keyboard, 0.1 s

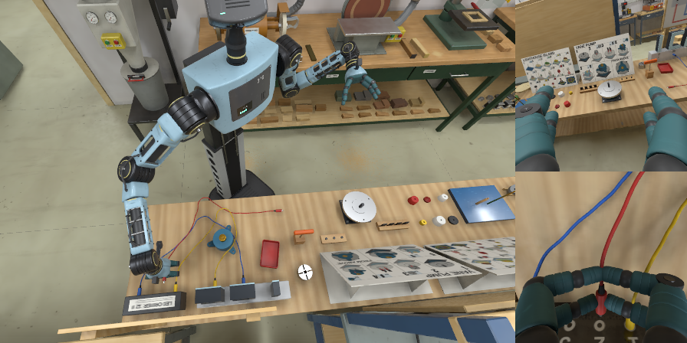R -348 1009 128, -1 100 0, 100 1 9, 0, tips 19 -4 108, 19 6 107, -19 11 108, -19 -11 108. L 440 689 770, 12 31 -94, -97 22 -5, 112, tips 19 66 131, 19 -66 131, -19 -66 131, -19 66 131. Base. Camera 1051, 1 86 51, 100 -1 0

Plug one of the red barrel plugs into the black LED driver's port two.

-
